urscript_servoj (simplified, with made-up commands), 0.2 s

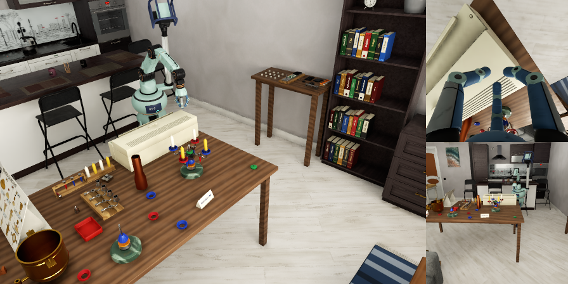R joints -13 33 71 -2 66 -27, 566 129 239, 1 0 -100, 76 65 1, 27, tips 0 -22 147, 18 11 147, -18 11 146. Torso joints 236. Base. Camera 2688 -470 1230, -80 31 -52, 39 92 -6
servoj([-0.2229, 0.5719, 1.2413, -0.0427, 1.1565, -0.4687])
rq_move(206)
set_thumb([0.000, -0.022, 0.147])
set_index([0.018, 0.011, 0.147])
set_middle([-0.018, 0.011, 0.146])
set_torso([0.236])
set_base([0.000, 0.000, 0.0000])

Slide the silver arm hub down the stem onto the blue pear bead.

servoj([-0.2209, 0.5745, 1.2374, -0.0414, 1.1589, -0.4712])
set_thumb([0.000, -0.022, 0.146])
set_index([0.019, 0.011, 0.147])
set_middle([-0.019, 0.011, 0.147])
set_base([0.047, -0.021, -0.0758])
